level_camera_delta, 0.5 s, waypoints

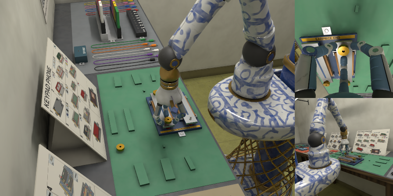R 67 712 789, 1 100 1, -93 0 37, 35, tips 0 -26 146, 22 13 146, -22 13 146. Base. Camera 768, -1 62 79, 100 1 0

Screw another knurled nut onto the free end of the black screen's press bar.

R501500499498369499501t500500500i500500500m500500500 B500500500
